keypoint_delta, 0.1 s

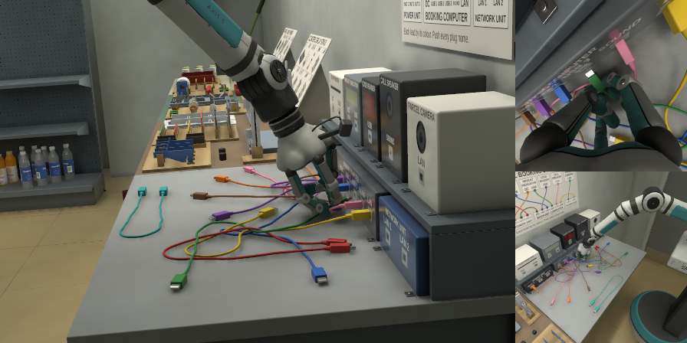R 109 350 1219, 44 90 3, -90 44 -6, 30, tips 0 28 100, 14 -3 148, 12 16 147, -12 16 147, -14 -3 148. Base. Camera 379, -2 23 97, 100 7 0

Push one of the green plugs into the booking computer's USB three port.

R509500500500499501500499501t500500500i488502494m500500500r499501500l512501494 B500500500
